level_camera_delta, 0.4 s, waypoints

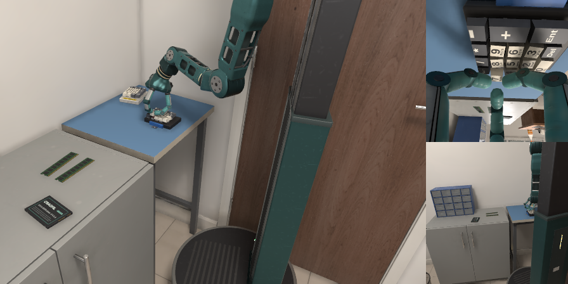R -185 588 1149, -19 91 -38, 62 -19 -77, 14, tips 0 -17 136, 15 9 137, -10 6 134. Base. Camera 632, 5 52 86, 100 -9 0

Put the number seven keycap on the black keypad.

R501506500500500500497t500501499i499499499m500500500 B500500500
